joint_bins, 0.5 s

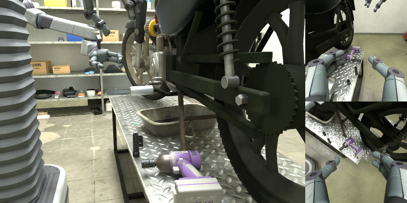R joints -11 80 -32 120 20 -36 112, 460 -419 444, 56 5 -83, 58 -73 35, 78, tips 0 -49 146, 12 47 147, -12 47 147. L joints 7 8 -30 75 94 -43 -13, 462 -74 321, 31 -92 -24, -95 -28 -13, 59, tips 0 39 146, 12 -37 147, -12 -37 147. Torso joints 383. Camera 399 -993 388, 23 95 -23, 97 -24 -1

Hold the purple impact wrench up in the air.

180 119 107 124 188 83 13 158 128 128 128 128 128 128 128 128 128 134 115 110 121 98 164 170 119 128 128 128 128 128 128 128 128 128 128
